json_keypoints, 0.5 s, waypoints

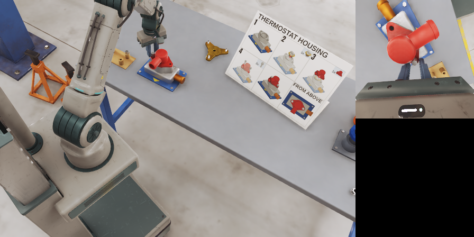R 528 222 111, 0 1 -100, -98 22 1, 22. Base. Camera -93 -567 1144, 38 38 -84, 73 -68 2
{"arm": {"points": [528.2, 220.4, 230.6, 548.2, 217.0, 110.5, 507.3, 226.2, 110.8]}, "base": [0.0, 0.0, 0.000]}

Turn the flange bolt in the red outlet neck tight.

{"arm": {"points": [525.5, 219.9, 231.3, 541.6, 234.0, 111.4, 508.5, 208.5, 111.2]}}
